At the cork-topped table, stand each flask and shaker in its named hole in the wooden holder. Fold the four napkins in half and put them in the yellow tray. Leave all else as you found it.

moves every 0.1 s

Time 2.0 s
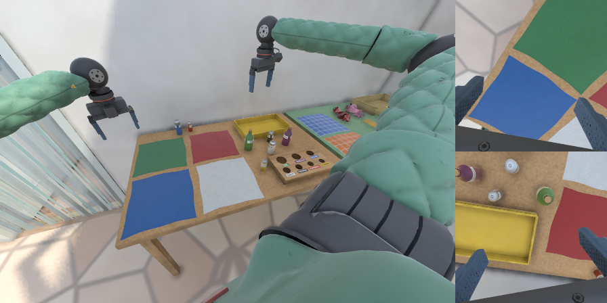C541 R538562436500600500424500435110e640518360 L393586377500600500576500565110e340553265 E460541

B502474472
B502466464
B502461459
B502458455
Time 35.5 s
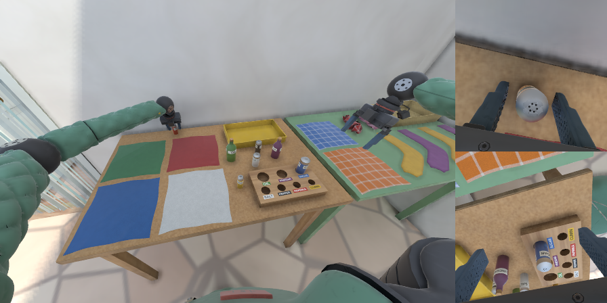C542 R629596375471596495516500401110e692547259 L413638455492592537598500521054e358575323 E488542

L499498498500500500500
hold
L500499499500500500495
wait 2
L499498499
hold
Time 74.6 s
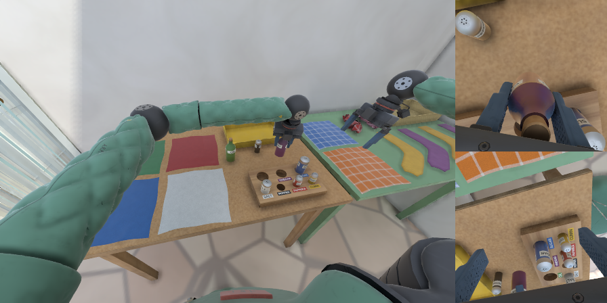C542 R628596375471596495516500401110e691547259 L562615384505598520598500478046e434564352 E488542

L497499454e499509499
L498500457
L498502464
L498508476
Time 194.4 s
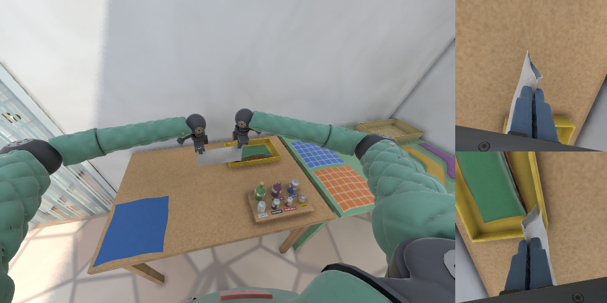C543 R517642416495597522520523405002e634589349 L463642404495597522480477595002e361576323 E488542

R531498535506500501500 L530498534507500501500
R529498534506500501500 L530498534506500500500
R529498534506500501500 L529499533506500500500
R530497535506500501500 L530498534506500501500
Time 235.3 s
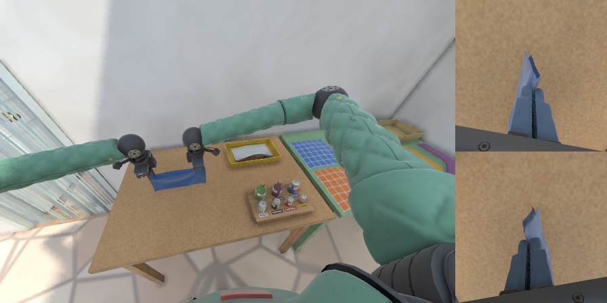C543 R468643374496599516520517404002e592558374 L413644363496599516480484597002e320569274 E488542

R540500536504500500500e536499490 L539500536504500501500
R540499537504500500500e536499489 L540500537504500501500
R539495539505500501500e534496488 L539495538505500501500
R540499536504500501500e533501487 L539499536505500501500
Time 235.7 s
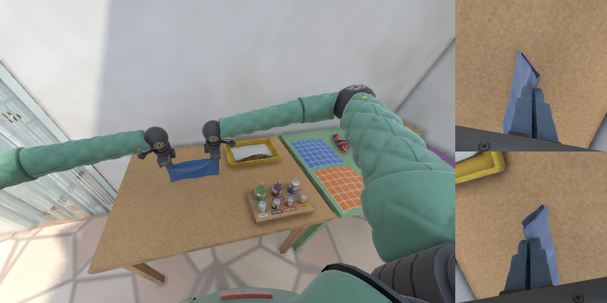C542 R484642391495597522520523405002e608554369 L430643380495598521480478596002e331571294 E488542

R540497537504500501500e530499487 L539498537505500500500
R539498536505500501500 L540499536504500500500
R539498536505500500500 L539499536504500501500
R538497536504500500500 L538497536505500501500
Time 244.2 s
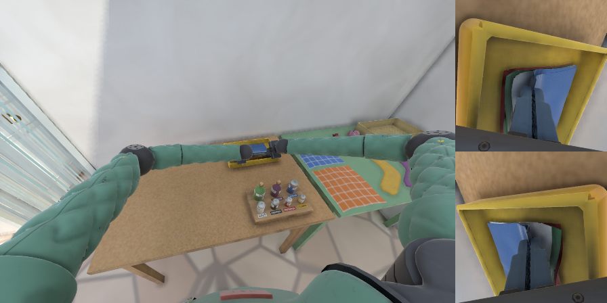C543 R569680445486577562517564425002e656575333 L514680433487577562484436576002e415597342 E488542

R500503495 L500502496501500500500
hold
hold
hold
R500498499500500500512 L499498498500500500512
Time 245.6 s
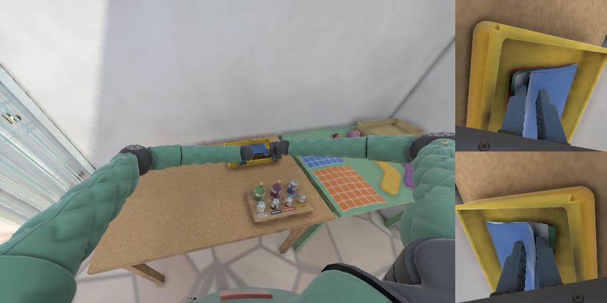C543 R570679442486577563516564425014e657575331 L515679430487577563484436575014e414597342 E488542

R502486488 L501486489
R502483486 L502483487
R502482486 L502483486
R501483486 L502484486
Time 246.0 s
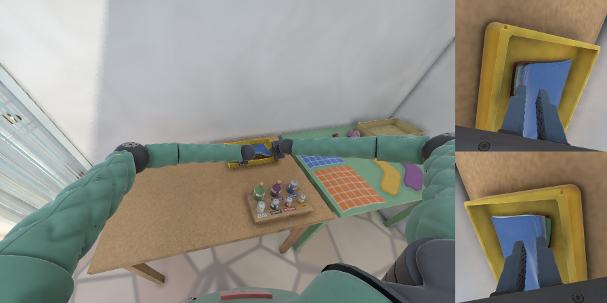C543 R571674438486577563516564425014e661572327 L516674426486577563484436575014e412594342 E488542

R502486487 L502485488
R500488489 L502487490
R500490492 L501491493
R500493496 L500494495
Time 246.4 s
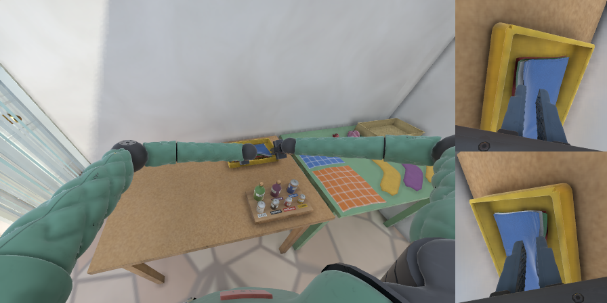C543 R572669433486577563517564425014e665570323 L517669422486577563484436575014e410592343 E488542

R500496498
hold
R499498498 L499498499
hold
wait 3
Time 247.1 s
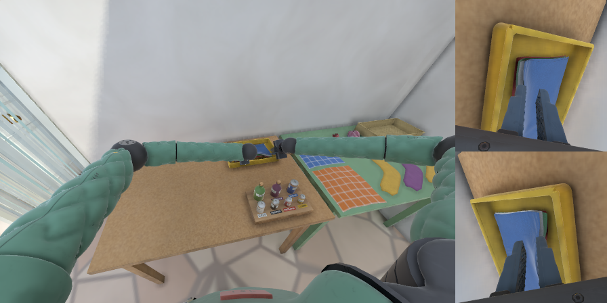C543 R572668433486577563516564425014e665570323 L517668422486577563484436575014e410592343 E488542

hold
L499499499
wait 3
R500495498 L497495496500500500503
R502492497499500499506 L495491494498500500507
R504488496497500499500 L492486491496500499500
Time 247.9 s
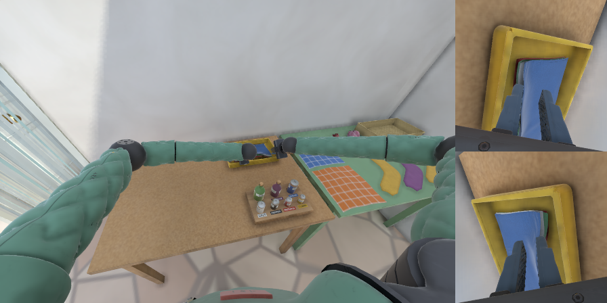C543 R572667433486577562517564425014e665569322 L516667420486577562484437576021e409591343 E488542

R506485495495500499513 L489481488495500498508
R509481493494501499500e502487500 L485478484493500498500
R511478493493501498510 L481476482492500498513
R513478496493500498500 L477477483492500498500
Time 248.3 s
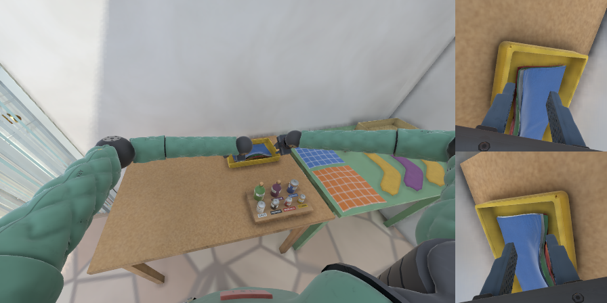C543 R576659431488582555517557419037e668563320 L510658414489583554483445582042e399587341 E488542

R514480498494500498515 L474481483493499499514
R516482502495500499500 L472484484493499499500
R518483504495500499514 L470485484493500499514
R519483506495500499500 L468486484493500499500
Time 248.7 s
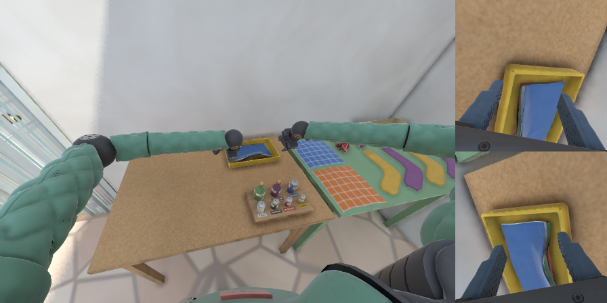C543 R584652432490587548518549415066e670559317 L498651408490589545481454587070e386582338 E488542

R518484505495500499515 L469486484494500499513
R519484506495500499500 L468486484494500498500
R520484506495500498515 L468486484493500498514
R520484506495500498500 L468486484493500499500
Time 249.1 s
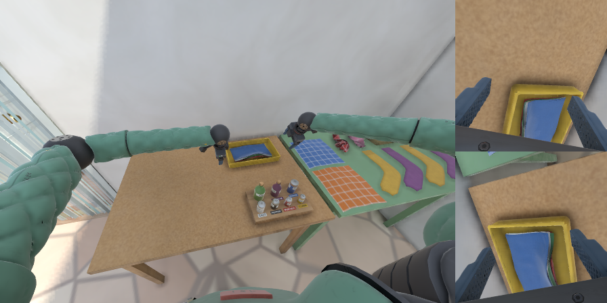C543 R593646435491591541519542411096e671557316 L485645401493593536480463591097e373579332 E488542

R519484505495500499510e496494507 L470486485494500499509
R517485505496500499500 L473487486494500499500
R513487504497500499504 L478489488495500499504
R510492502497500499500 L484491491496500499500
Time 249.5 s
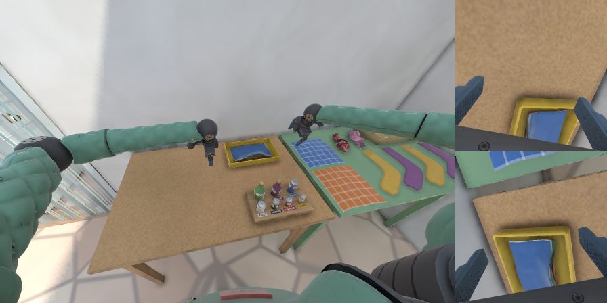C542 R600640438493593535520536409110e672554315 L474640395494596528480471594110e363576326 E488542

R506494502 L489495493
R502495500 L494497496
R500497499
hold
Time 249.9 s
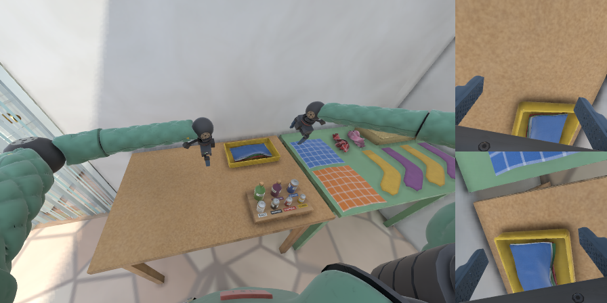C542 R602639438493594534520535408110e672554315 L471639394495596526480473594110e360575324 E488542

hold
R498498499499501500500
R496499499499503500500
R494499500499504501500
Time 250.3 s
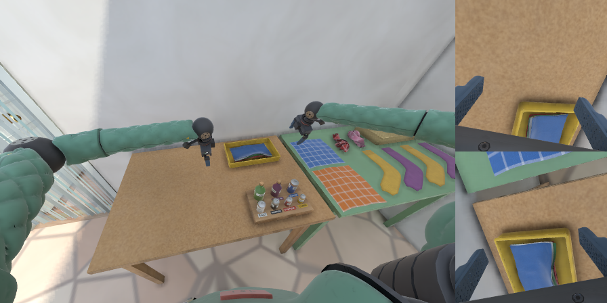C542 R601639439494594533518534408110e671554316 L471639394495596526480473594110e360575324 E488542

R493500500499504501496
R491501500499506501500
R490502500499508501493
R487503501498509501500
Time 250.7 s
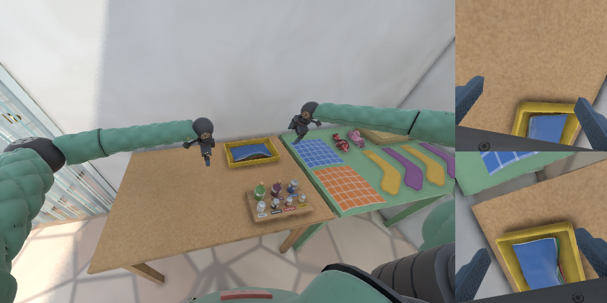C543 R597641439495595532507532406103e670554319 L471639394495596526480473594110e360575324 E488542

R485503501497510501496
R483504502497512502500
R482505502497513502497
R482505501497513502500e482501523
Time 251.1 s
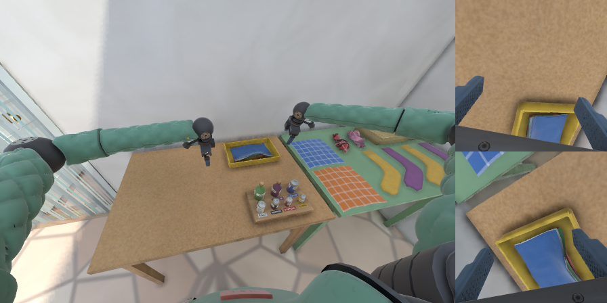C543 R590643441498596528489528404096e665555325 L471639394495596526480473594110e360575324 E488542

R482504502497513502497
R482503502497513502500
R482504501497513502496
R482504502497513502500
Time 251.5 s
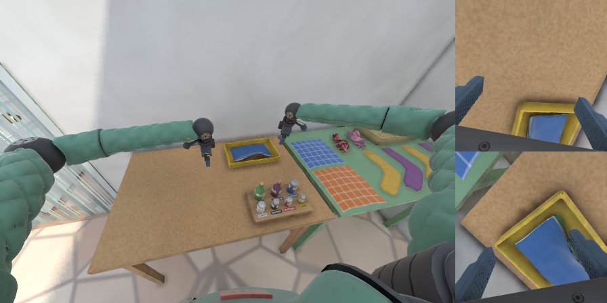C543 R583646442500597523469522407089e660556332 L471640394495596526480473594110e361576324 E488542

R482504502497513502497
R482505502497513502500
R482505501497513502496
R482504501497513502500
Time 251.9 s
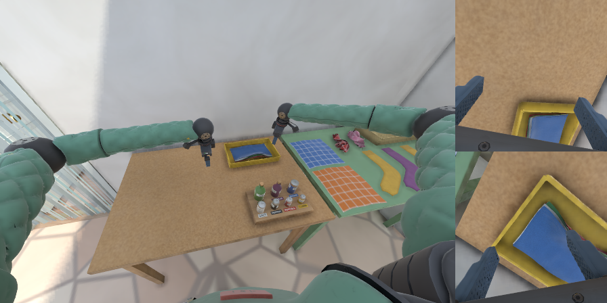C543 R575650443501598518451517415082e654558338 L471640394495596526480473594110e361576324 E488542

R481503502498513502497e478505521
R481504502498513502500e479504519
R481504502497512502496e478507519
R482504502497512502500e478506519
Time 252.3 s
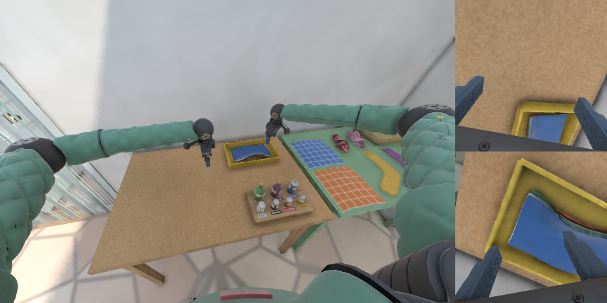C543 R567653444501599514435511425075e647559344 L471640394495596526480473594110e361576324 E488542

R482505502497513502497
R481504501497513502500
R481503502497513502496
R482504502497513502500
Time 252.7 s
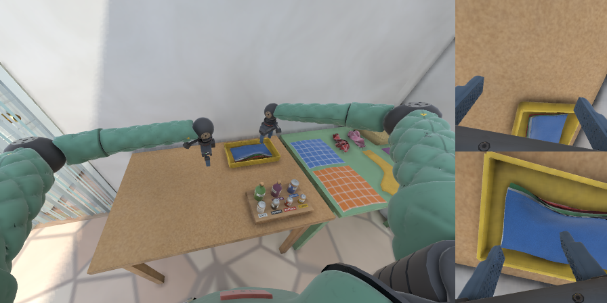C543 R560655446500600509421506439068e641560349 L471639394495596526480473594110e361575324 E488542

R481505501497513502497
R482506501497513502500
R482508500497513502497
R484513497498513501500
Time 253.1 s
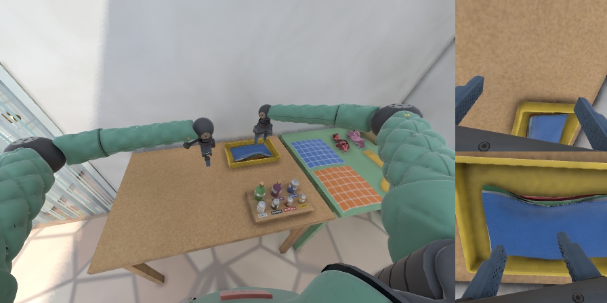C543 R552659446499600504410501456062e635563353 L472639394495596526480473594110e361575324 E488542

R486517494498513500497
R487520493497513500500e478513513
R488522493497513500500e478514512
R490524492498511499500e480517510
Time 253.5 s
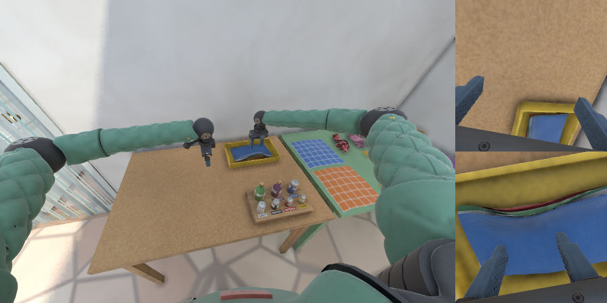C543 R547667444500600501404500472059e630567356 L472639394495596526480473594110e361575324 E488542

R493524492499508499500e484517507
R497522493e486517506
R499520494e489515504
R500516493e491513503
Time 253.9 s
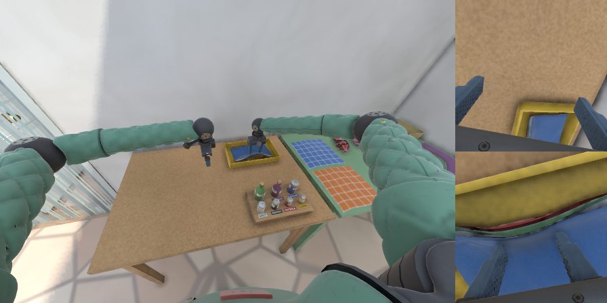C543 R546679441500600500402500479059e627572357 L472639393495596526480473594110e361575324 E488542

R501512493e492510503
R501508494
R500505494500500500497
R500501496
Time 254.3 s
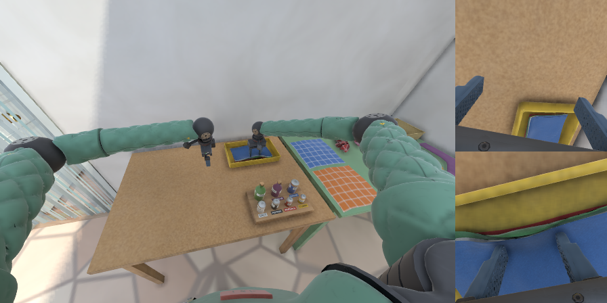C543 R546683439500600500402500479059e627573357 L472639394495596526480473594110e361575324 E488542

hold
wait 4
R499498498500500500503
R499499497
R500499495
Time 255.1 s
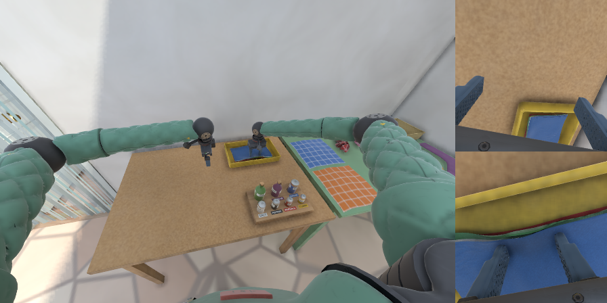C543 R546683439500600499402500479056e628574357 L472639394495596526480473594110e361575324 E488542

R500498494
R500498494501500500497
R500499495
R501499495
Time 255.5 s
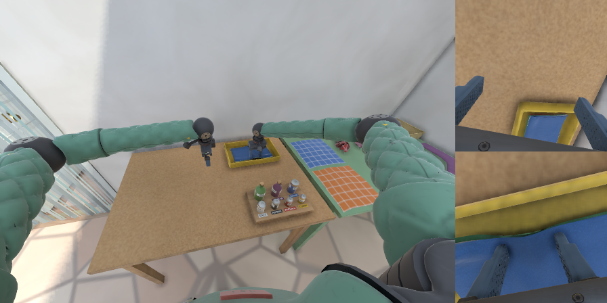C543 R546683437500600500402500479056e629574356 L472639394495596526480473594110e361575324 E488542

R501498495
R501498495
hold
hold
R499498498500500500503
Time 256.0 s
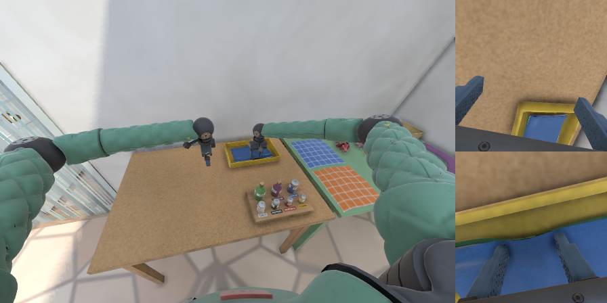C543 R547683436500600500402500479056e630574355 L472639394495596526480473594110e361575324 E488542

hold
hold
hold
R499498499500500500497
hold
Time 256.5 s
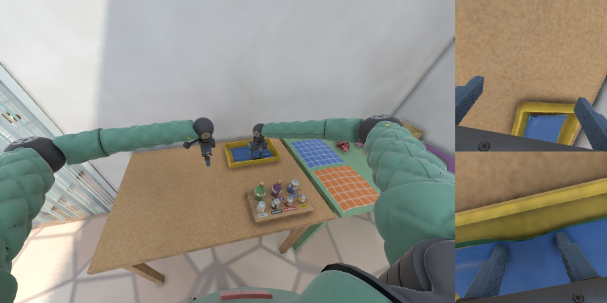C543 R547683435500600500402500479059e630574355 L472639394495596526480473594110e361575324 E488542

hold
hold
R500496499
R500493499
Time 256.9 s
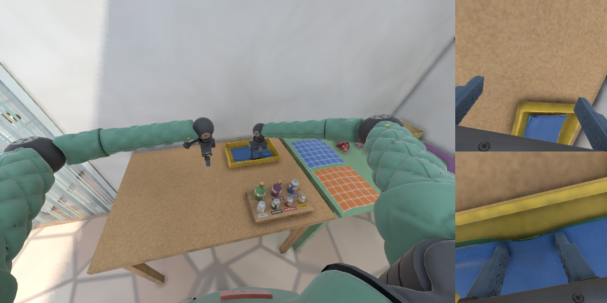C543 R547682436500600500402500479056e630573355 L472639394495596526480473594110e361575324 E488542

R499489499
R499485498
R500481498500499500500
R500478499
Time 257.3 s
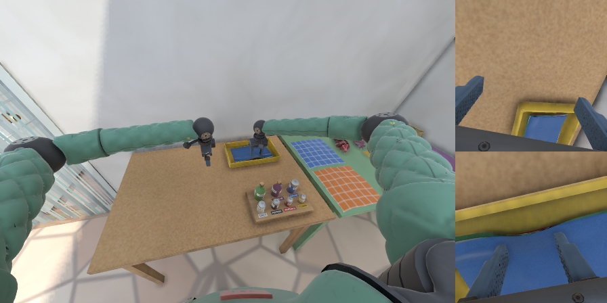C543 R547677435500600500402500479056e632571354 L472639394495596526480473594110e361575324 E488542

R500473499e497492503
R501470498500500500508e498490503
R503468496e501489501
R504469493500500500519
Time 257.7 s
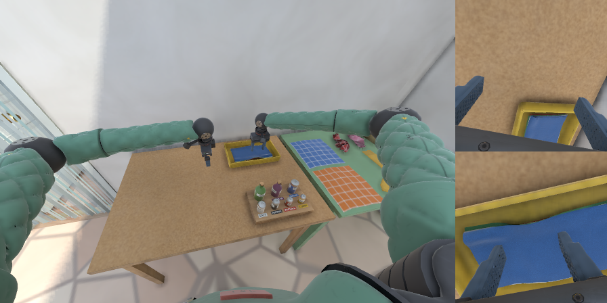C543 R548666435500600500402500479064e635566353 L472639394495596526480473594110e361575324 E488542

R506469492
R508469490500500500511
R509469490
R509469489500500500510e505489497
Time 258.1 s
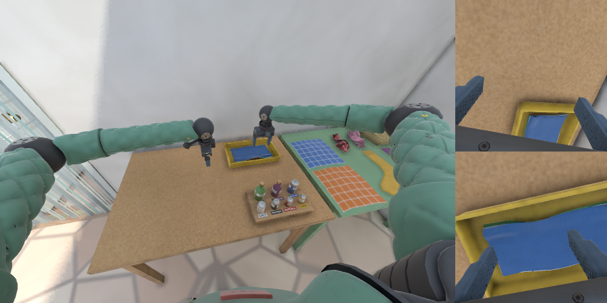C543 R552652431499600501402500478095e642561349 L472639394495596526480473594110e361575324 E488542

R507470489
R507472490500500500508
R507476491
R506477493499500499504
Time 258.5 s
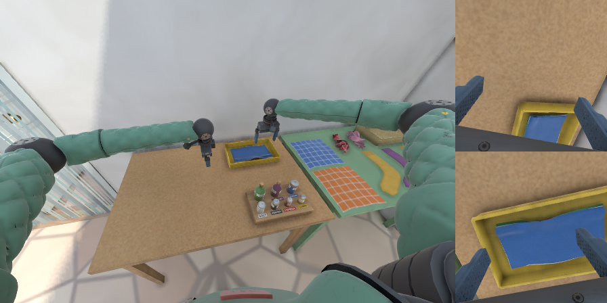C543 R555641427500600501402500478108e647556345 L471640394495596526480473594110e361576324 E488542

R504481494
R503485495500500500500
R502489496
R502492496
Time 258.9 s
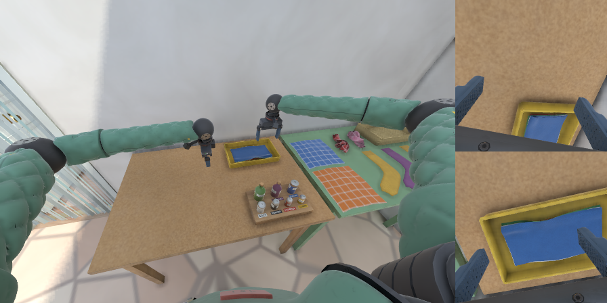C543 R557636426500600500402500478108e649554342 L471640394495596526480473594110e361576324 E488542

hold
hold
hold
hold
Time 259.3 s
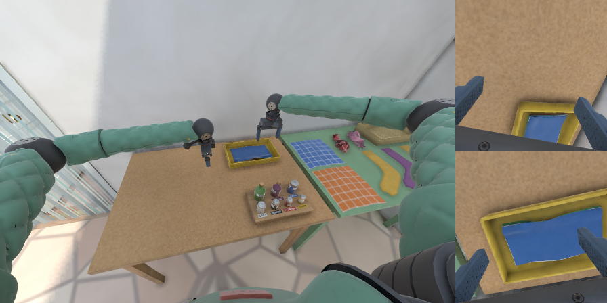C543 R557635426500600500402500478108e650554342 L471640394495596526480473594110e361576324 E488542

hold
hold
hold
hold
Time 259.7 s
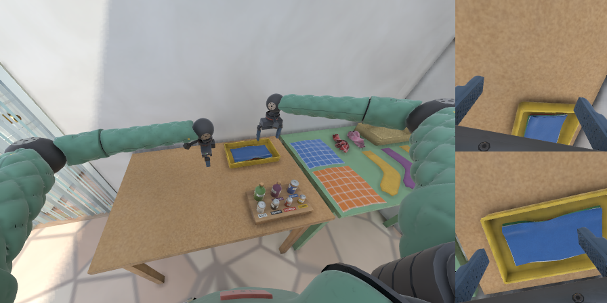C543 R557636426500600500402500478108e650554342 L471640394495596526480473594110e361576324 E488542

hold
hold
hold
hold
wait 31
done
